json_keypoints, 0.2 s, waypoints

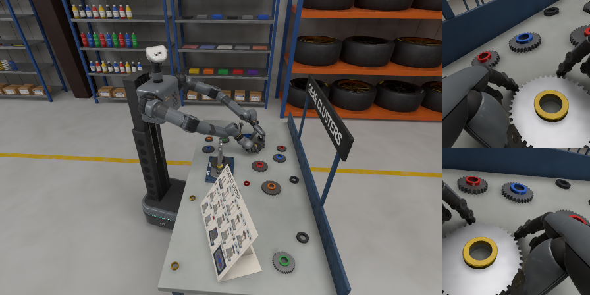R 681 42 860, 12 34 -93, 91 -41 -3, 70, tips 17 -12 122, 29 104 124, 6 44 75, -13 40 66. L 713 141 860, -11 -37 -92, -98 20 3, 69, tips 17 12 122, 29 -104 124, 6 -44 75, -13 -40 67. Base. Camera 895 -1351 1881, -24 78 -58, 96 29 0
{"right": {"points": [666.5, 0.9, 971.8, 640.5, 60.6, 861.5, 722.2, 23.9, 858.8], "thumb": [17.3, -12.0, 122.1], "index": [28.9, 104.0, 123.7], "middle": [5.6, 44.2, 75.2], "ring": [-13.1, 40.0, 66.4]}, "left": {"points": [725.7, 185.2, 971.0, 669.3, 150.0, 861.6, 756.5, 132.1, 858.7], "thumb": [17.2, 11.9, 121.7], "index": [28.8, -103.6, 123.8], "middle": [5.6, -43.6, 74.5], "ring": [-13.1, -40.3, 66.6]}, "base": [0.0, 0.0, 0.000]}

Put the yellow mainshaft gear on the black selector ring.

{"right": {"points": [666.9, 1.1, 970.7, 642.1, 60.1, 860.3, 721.0, 24.6, 857.6], "thumb": [16.3, -11.9, 121.1], "index": [27.9, 97.9, 125.2], "middle": [5.6, 44.2, 75.3], "ring": [-13.3, 39.8, 66.7]}, "left": {"points": [725.9, 185.1, 969.2, 671.3, 149.7, 860.0, 753.8, 132.8, 856.7], "thumb": [16.4, 11.4, 121.7], "index": [27.8, -95.5, 125.8], "middle": [5.6, -43.6, 74.6], "ring": [-13.2, -40.4, 66.4]}}
